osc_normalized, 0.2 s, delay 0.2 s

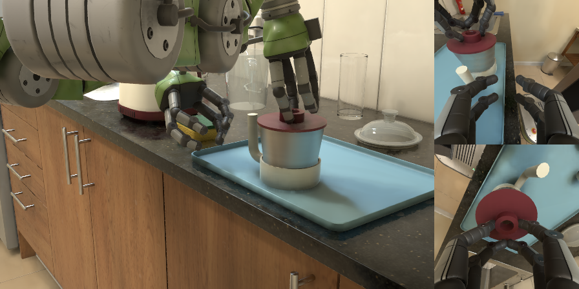R 470 -68 127, 14 -20 -97, 86 51 2, 33, tips 18 -24 146, 18 25 146, -18 6 141, -18 -6 141. L 398 72 72, -13 -85 -51, -99 15 -1, 29, tips 19 22 147, 18 -23 146, -18 -22 147, -18 23 146. Base. Camera -193 -585 333, 65 70 -30, 73 -68 -1

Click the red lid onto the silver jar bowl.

[-0.002, 0.004, -0.008, 0.000, 0.000, 0.000, 0.72, 0.001, -0.006, 0.000, 0.000, 0.015, 0.007, 0.000, 0.012, 0.006, 0.000, -0.012, 0.006, 0.000, 0.000, 0.000, 0.000, 0.000, 0.000, 0.53, 0.000, 0.000, 0.000, 0.000, 0.000, 0.000, 0.000, 0.000, 0.000, 0.000, 0.000, 0.000, 0.000, 0.000, 0.000]
